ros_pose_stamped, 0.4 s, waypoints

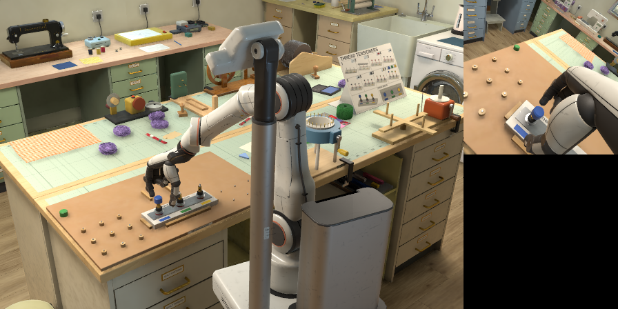R 529 219 108, -6 11 -99, 88 47 0, 45, tips 21 20 176, 21 112 176, 9 62 105, -14 57 94, -31 55 85. Base. Camera -973 645 1042, 81 -37 -45, -41 -91 0
pose: {position: {x: 0.5292, y: 0.2189, z: 0.1076}, orientation: {x: -0.512, y: -0.857, z: -0.031, w: 0.054}}
gripper: {position: 0.0452}
thumb: {thumb_x: 0.0215, thumb_y: 0.0202, thumb_z: 0.1763}
index: {index_x: 0.0212, index_y: 0.1117, index_z: 0.1764}
middle: {middle_x: 0.0088, middle_y: 0.0616, middle_z: 0.1053}
ring: {ring_x: -0.0140, ring_y: 0.0573, ring_z: 0.0937}
little: {little_x: -0.0306, little_y: 0.0551, little_z: 0.0849}
base: {forward: 0.0000, left: 0.0000, turn_left: 0.000}

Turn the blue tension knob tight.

pose: {position: {x: 0.5323, y: 0.2205, z: 0.1028}, orientation: {x: -0.436, y: -0.898, z: -0.025, w: 0.056}}
gripper: {position: 0.0395}
thumb: {thumb_x: 0.0214, thumb_y: 0.0208, thumb_z: 0.1755}
index: {index_x: 0.0222, index_y: 0.1030, index_z: 0.1601}
middle: {middle_x: 0.0088, middle_y: 0.0616, middle_z: 0.1054}
ring: {ring_x: -0.0140, ring_y: 0.0574, ring_z: 0.0939}
little: {little_x: -0.0303, little_y: 0.0551, little_z: 0.0849}
base: {forward: -0.0003, left: 0.0002, turn_left: 0.000}
